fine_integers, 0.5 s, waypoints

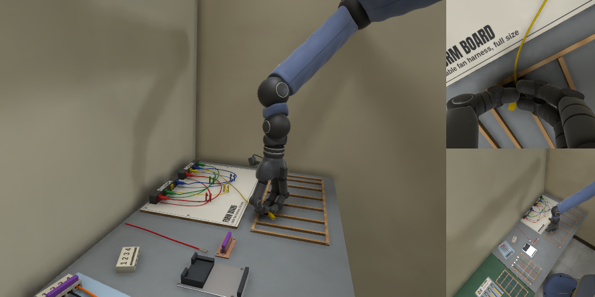R 472 -533 13, 2 0 -100, -66 -75 -2, 0, tips 0 -13 158, 15 3 160, -15 4 160. Base. Camera 538 330 446, 9 -96 -27, -99 -10 4
47181,-53290,1264,-29283,11067,-249,0,0,-1311,15784,1517,259,15966,-1517,398,15979,0,0,0

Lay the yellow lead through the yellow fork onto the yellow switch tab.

50884,-53489,9904,-26439,16735,-131,89,0,-1045,15680,1517,-42,15866,-1517,192,15877,7,2,1
